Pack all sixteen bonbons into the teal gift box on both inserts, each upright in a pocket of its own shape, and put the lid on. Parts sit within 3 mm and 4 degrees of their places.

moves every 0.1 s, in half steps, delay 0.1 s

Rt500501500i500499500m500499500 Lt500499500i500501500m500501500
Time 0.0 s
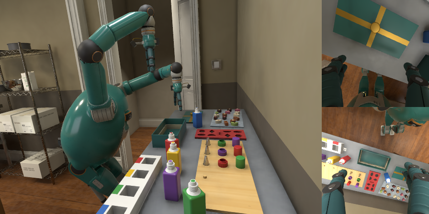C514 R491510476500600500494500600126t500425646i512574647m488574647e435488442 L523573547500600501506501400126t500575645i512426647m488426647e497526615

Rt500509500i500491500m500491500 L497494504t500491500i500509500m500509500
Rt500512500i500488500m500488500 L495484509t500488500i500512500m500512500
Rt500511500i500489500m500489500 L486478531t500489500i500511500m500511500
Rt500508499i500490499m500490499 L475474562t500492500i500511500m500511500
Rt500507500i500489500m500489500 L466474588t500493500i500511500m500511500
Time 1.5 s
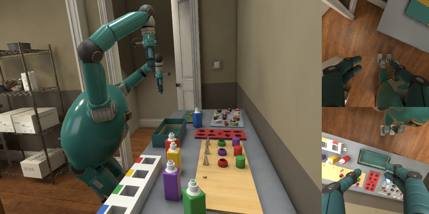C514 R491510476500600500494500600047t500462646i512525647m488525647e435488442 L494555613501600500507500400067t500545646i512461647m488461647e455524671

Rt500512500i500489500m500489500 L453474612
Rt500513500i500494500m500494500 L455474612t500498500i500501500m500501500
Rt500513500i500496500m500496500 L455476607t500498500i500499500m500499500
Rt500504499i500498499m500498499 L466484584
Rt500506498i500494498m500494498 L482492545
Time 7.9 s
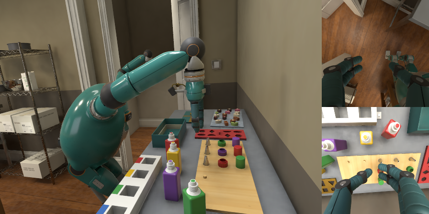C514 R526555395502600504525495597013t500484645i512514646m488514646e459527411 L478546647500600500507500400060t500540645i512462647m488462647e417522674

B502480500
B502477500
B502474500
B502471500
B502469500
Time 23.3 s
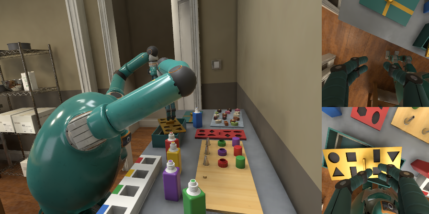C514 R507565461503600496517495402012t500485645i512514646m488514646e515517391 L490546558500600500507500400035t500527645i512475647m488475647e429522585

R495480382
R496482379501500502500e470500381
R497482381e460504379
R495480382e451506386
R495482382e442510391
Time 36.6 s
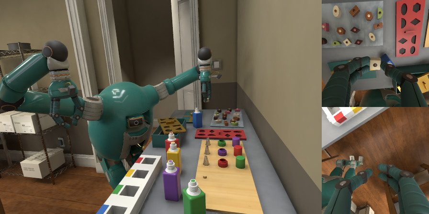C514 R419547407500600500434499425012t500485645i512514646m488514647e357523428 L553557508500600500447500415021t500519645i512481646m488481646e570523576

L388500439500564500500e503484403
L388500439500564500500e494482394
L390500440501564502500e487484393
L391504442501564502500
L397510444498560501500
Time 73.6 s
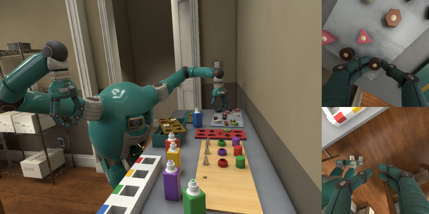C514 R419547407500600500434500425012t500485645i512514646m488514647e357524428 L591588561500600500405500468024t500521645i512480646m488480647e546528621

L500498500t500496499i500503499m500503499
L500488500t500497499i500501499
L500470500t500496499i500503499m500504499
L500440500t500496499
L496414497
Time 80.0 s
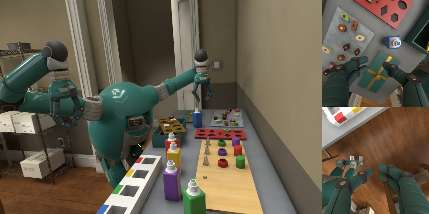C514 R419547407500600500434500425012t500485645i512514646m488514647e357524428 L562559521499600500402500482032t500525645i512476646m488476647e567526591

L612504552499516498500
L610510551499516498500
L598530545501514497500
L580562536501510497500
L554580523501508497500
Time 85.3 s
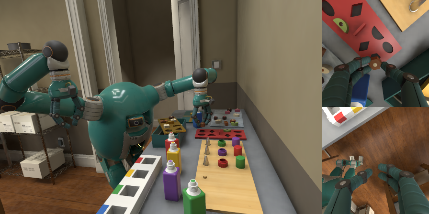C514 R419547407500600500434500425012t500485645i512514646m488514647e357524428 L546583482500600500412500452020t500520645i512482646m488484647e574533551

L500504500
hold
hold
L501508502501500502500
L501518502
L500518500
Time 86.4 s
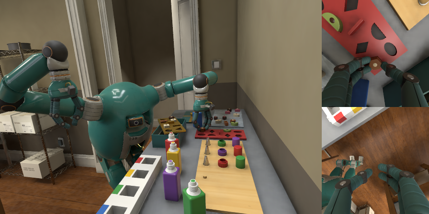C514 R419547407500600500434500425012t500485645i512514646m488514647e357524428 L546589482500600500412500452020t500520645i512482646m488484647e574535551

hold
L500500500
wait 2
Lt500496499i500503499m500503499
Lt500499500i500501500m500501500
Lt500501500i500499500m500499500
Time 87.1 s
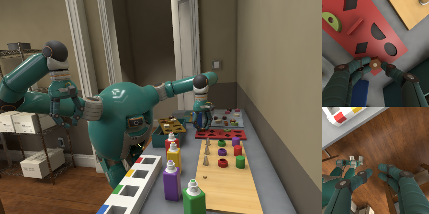C514 R419547407500600500434500425012t500485645i512514646m488514647e357524428 L546589482499600500412500452021t500521645i512482646m488484647e574535551

Lt500502500i500498500m500498500
Lt500503500i500496500m500496500
Lt500504500i500496500m500496500
Lt500502500m500494500
hold
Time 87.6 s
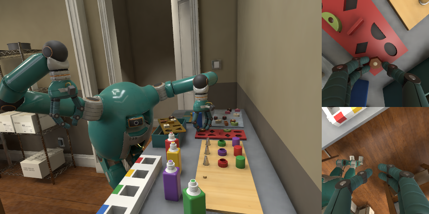C514 R419547407500600500434500425012t500485645i512514646m488514647e357524428 L546589482499600500412500452030t500525645i512477647m488479647e574535551

Li500499500
hold
L500496500
L500484500
L500470500
L500444500e493470499
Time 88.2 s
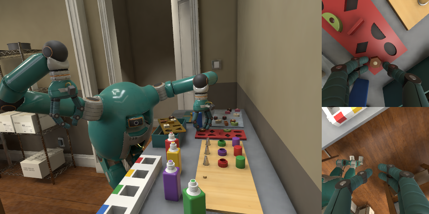C514 R419547407500600500434500425012t500485645i512514646m488514647e357524428 L546586482499600500412499452031t500525645i512476647m488476647e574534551

L503420505
L518410522500496500500
L537418544500490500500
L561450570500484500500
L576484587502482499500
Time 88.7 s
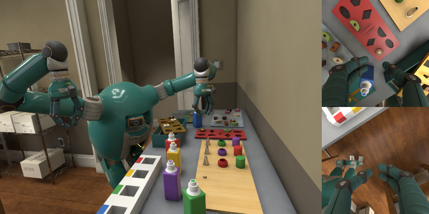C514 R419547407500600500434500425012t500485645i512514646m488514647e357523428 L552566488500600499415499448031t500525645i512476647m488476647e573526561

L583500595502480499500
L582500593500480500500
L583500595500480500500
L582500593502480499500
L582500593502480499500
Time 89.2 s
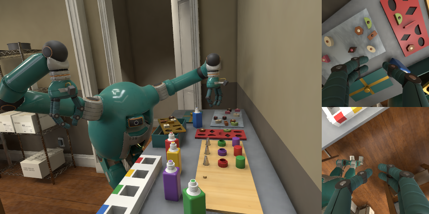C514 R419547407500600500434500425012t500485645i512514646m488514647e356523428 L573565514499600500426499433031t500525645i512476647m488476647e569528588

L582500593500480500500
L580500594500480500500
L579504593501480497500
L576518585501482497500
L566536575502484499500
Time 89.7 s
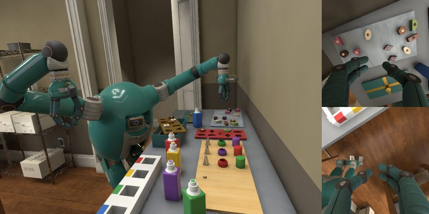C514 R419547407500600500434500425012t500485645i512514646m488514647e356523428 L595566540500600500440500420031t500525645i512476647m488476647e560527605

L541554547502490499500
L516564519
L504552503
L500534500
L500516500
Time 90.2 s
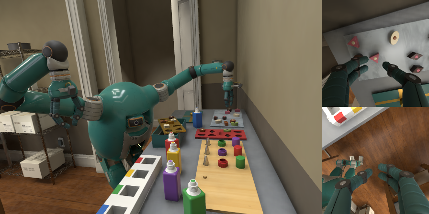C514 R419547407500600500434500425012t500485645i512514646m488514647e357523428 L602580549500600500445500417031t500525645i512476647m488476647e557527608

hold
hold
L497510499t500496500i500504500m500504500
L496520500t500497499i500502499m500503499
L498522501t500497500i500503500m500504500
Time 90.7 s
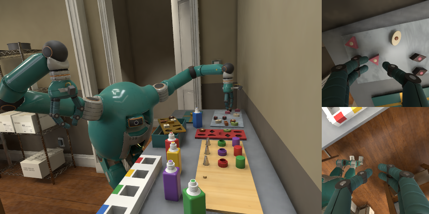C514 R419547407500600500434500425012t500485645i512514646m488514647e357523428 L602582549500600500445500417028t500523645i512478647m488478647e557527609

L500520500t500498500m500503500
L499520498t500496499i500504499m500504499
L499518498t500499500i500501500m500502500
L500512500m500499500
L500506500t500502501
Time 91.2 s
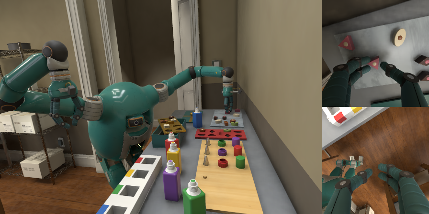C514 R419547407500600500434500425012t500485645i512514646m488514647e357523428 L601588549500600500445500417021t500520645i512481646m488482646e557528609

L500502500
hold
hold
L503500501t500495500i500504500m500505500
L503502501498500501500
Lt500495500i500504500m500505500
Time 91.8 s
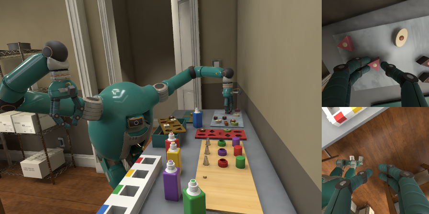C514 R419547407500600500434500425012t500485645i512514646m488514647e357523428 L602588549500600500445500417018t500518645i512483646m488483647e557528609

Lt500496500i500504500m500505500
Lt500499500i500500501m500501500
L501498502t500496498i500502499m500503498
L501488502t500495497i500503498m500504498
L500470500t500494498i500505498m500505498
L497440499i500504499
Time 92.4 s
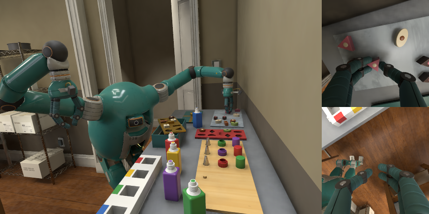C514 R419547407500600500434500425012t500485645i512514646m488514647e357523428 L602586549500600500445499417013t500515645i512485646m488485646e557527609

L495414498
L482398486500494500500
L463394471500486500500
L438422450500474500500
L414456433501466502500
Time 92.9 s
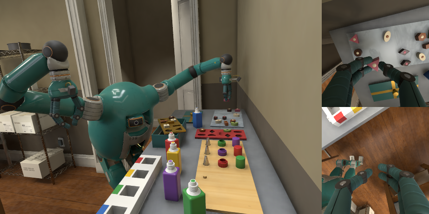C514 R419547407500600500434499425012t500485645i512514646m488514647e357523428 L596562545500600499451499413012t500515645i512485646m488486646e560527605

L400482424501462502500
L398496421501460502500
L398502419501460502500e529498441
L396502420499460503500
L396500420499458503500
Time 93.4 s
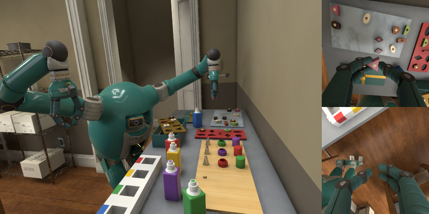C514 R419547407500600500434499425012t500485645i512514646m488514647e357523428 L570559524501600500484500401012t500515645i512485646m488486646e567527591

L397500422499458503500
L395500423499458503500
L392500426501458502500e510482395
L388500439501460502500
L382500451498460501500
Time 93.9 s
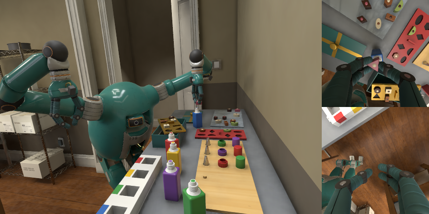C514 R419547407500600500434499425012t500485645i512514646m488514647e357523428 L542559502500600500522500402012t500515645i512485646m488486646e572523563

L377500467498460501500
L374502480501462502500
L376506488501464502500e465456419
L382512491499466503500
L413528496499474503500
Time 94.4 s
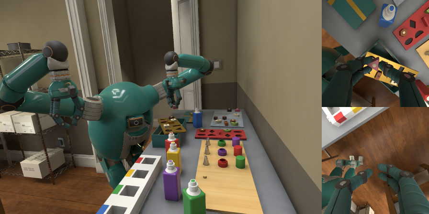C514 R419547407500600500434499425012t500485645i512514646m488514647e357523428 L509560495501600500554500416012t500515645i512485646m488486646e564513539

L445544496499484503500
L474542497499492503500
L493530499
L500516500
hold
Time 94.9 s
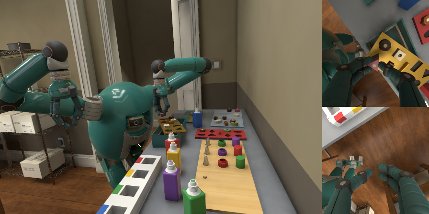C514 R419547407500600500434500425012t500485645i512514646m488514647e357523428 L498569494500600500562500422012t500515645i512485646m488486646e562514532

hold
hold
hold
L504508498500496500500
L503516496500494500500
L501516497
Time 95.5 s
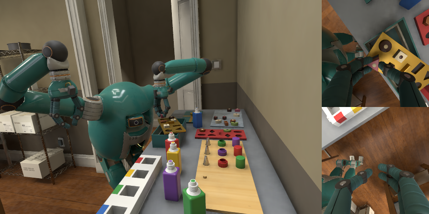C514 R419547407500600500434500425012t500485645i512514646m488514647e356523428 L498571494500600500564500423012t500515645i512485646m488486646e562515532

L500512500
L500510500
L500508500
hold
L500502500
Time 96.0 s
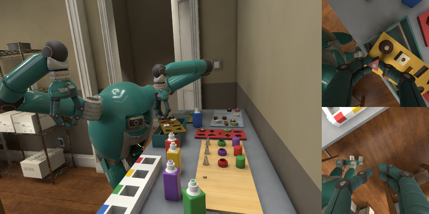C514 R419547407500600500434500425012t500485645i512514646m488514647e356523428 L498573494500600500564500423012t500514645i512485646m488485646e563516532

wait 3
Lt500498499i500502499m500502499
Lt500499500i500500501m500501500
Lt500502500i500498500m500498500
Lt500503500i500497500m500497500
Lt500504500i500496500m500496500
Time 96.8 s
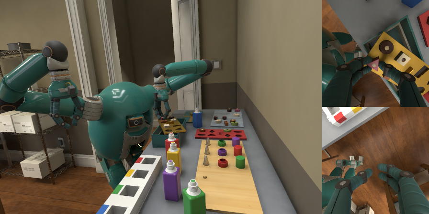C514 R419547407500600500434500425012t500485645i512514646m488514647e357523428 L498573494500600500564500423015t500516645i512484646m488484646e563516532

Lt500508500i500491500m500492500
Lt500507500i500493500
Lt500506500
hold
hold
